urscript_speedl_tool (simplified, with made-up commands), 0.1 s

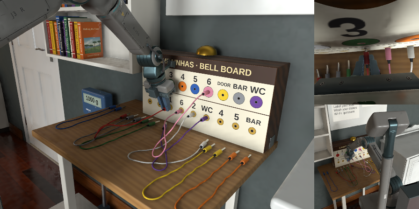R 36 320 919, 27 91 31, 74 0 -67, 12. Camera 394, 0 32 95, 100 -1 0

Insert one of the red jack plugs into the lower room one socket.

speedl(in_tool([0.012, 0.003, 0.005, 0.00, 0.00, 0.00]), a=5)
rq_move(254)
